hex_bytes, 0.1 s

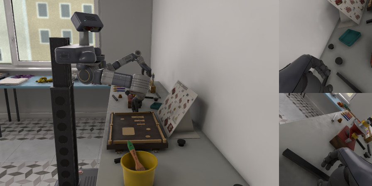R -17 528 1428, 0 100 0, -32 0 95, 30, tips 15 24 124, 24 69 126, 6 69 125, -10 40 66, -22 39 59. L 66 375 1886, 0 100 0, -83 0 56, 21, tips 15 -29 124, 24 -65 126, 7 -65 126, -10 -40 66, -21 -39 60. Base. Camera 555, 1 26 96, 100 -2 0

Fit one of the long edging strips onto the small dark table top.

7FE7F3833800800800C708008008008007F18018007F4800800800800800800800800800800800800800C7D800800800800800800800800800800800800800800800800800800
